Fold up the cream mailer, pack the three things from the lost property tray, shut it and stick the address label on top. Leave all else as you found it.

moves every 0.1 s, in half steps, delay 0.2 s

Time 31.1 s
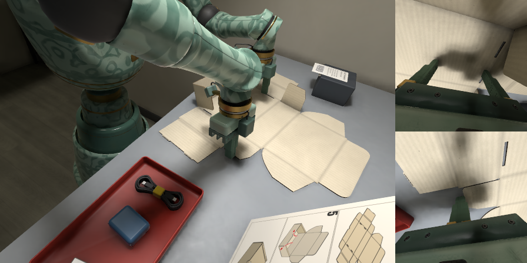C544 R532606341512599488570501571000e476514312 L560605403513598487570500572100e520569471

R512472508
R518462513
R524452522
R534450531
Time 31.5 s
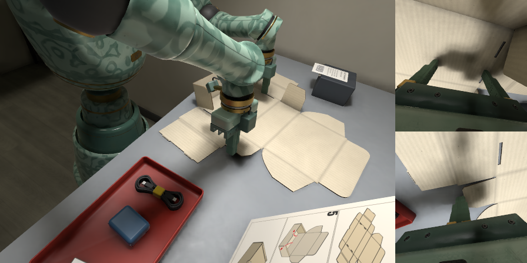C544 R532602342511599487570501571000e476510313 L560605403513598487570500572100e520569471

R542458541
R549478547505498494500
R552500550508498491500
R552514547511498491500
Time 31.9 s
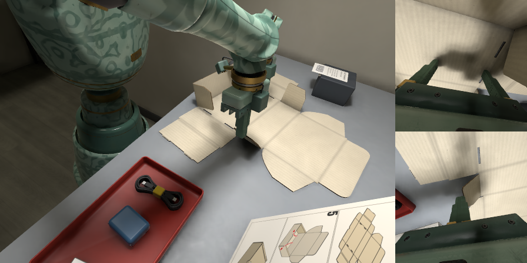C544 R539591349512598488570500571000e481506318 L560605403513598487570500572100e520569471

R550522546511498491500
R544534540508498491500
R537542534505498494500
R526544521
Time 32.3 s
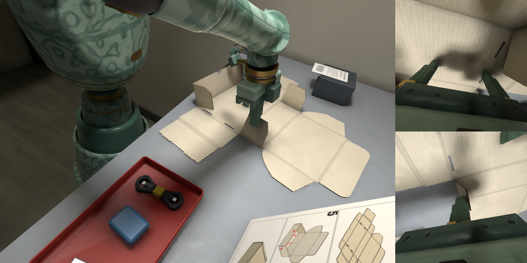C544 R549594359519598495569491572000e486512324 L560605403513598487570500572100e520569471

R518540513501500499500
R510530507
R506522503
R504512498
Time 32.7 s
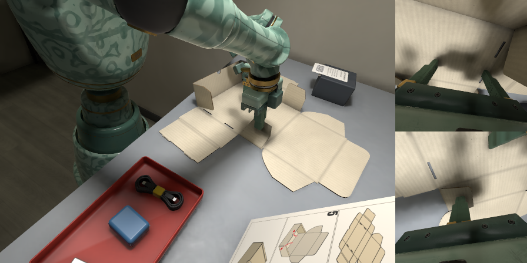C544 R554603364521598496568488572000e489518329 L560605403513598487570500572100e520569471

hold
hold
R495480490500500503500
R488458484500506506500
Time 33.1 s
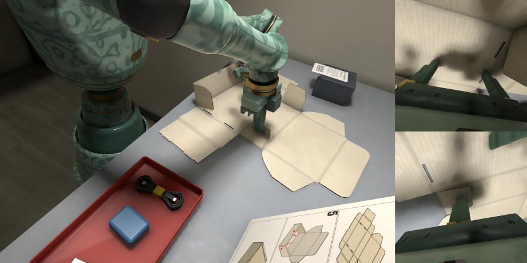C544 R554604364521598497568488572000e490519329 L560605403513598487570500572100e520569471

R485448478506534508500
R485454478512566511500
R483456480512582511500
R484460482509584508540
